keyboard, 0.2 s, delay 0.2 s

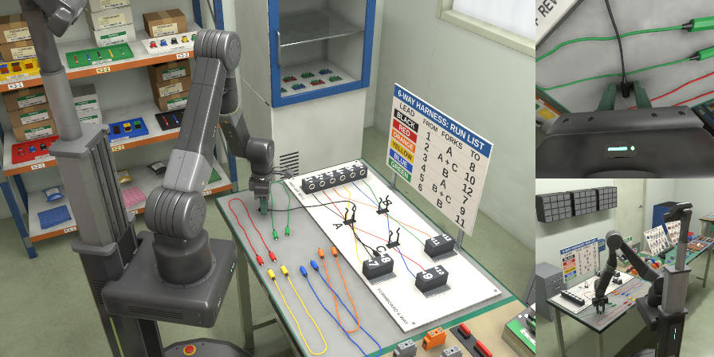R -51 1038 1348, 0 100 0, -9 0 -100, 32. Base. Camera 1054, -2 56 83, 100 4 0

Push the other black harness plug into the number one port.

> x32
